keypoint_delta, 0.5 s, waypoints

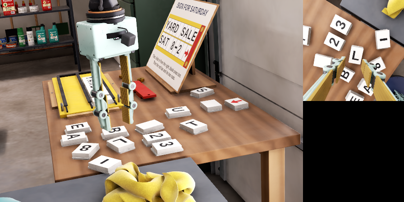R -120 380 1087, -1 100 2, -80 0 -60, 52. Camera 456, -3 30 95, 100 9 0

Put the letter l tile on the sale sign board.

R503526486500500489503500500
